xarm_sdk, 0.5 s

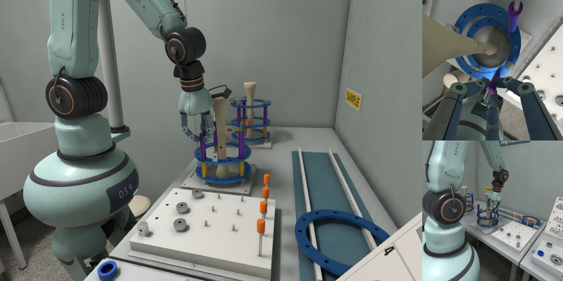R 338 66 140, 0 24 -97, -1 -97 -24, 11, tips 0 -14 146, 12 6 145, -11 6 146. Base. Camera 560 -535 349, -29 90 -33, 96 29 -6
arm.set_servo_cartesian([338.0, 66.4, 139.9, -165.9, 0.1, -0.5])
arm.set_gripper_position(66)
arm.move_thumb(0.0, -13.6, 146.4)
arm.move_index(12.5, 6.3, 145.5)
arm.move_middle(-11.3, 6.3, 145.7)
base.move(0.0, 0.0, 0.0)

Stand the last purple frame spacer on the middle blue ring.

arm.set_servo_cartesian([338.1, 66.6, 140.3, -165.9, 0.0, -0.4])
arm.set_gripper_position(128)
arm.move_thumb(0.0, -20.0, 146.3)
arm.move_index(18.2, 9.7, 145.7)
arm.move_middle(-16.9, 9.6, 145.8)
base.move(0.1, 0.2, 0.0)
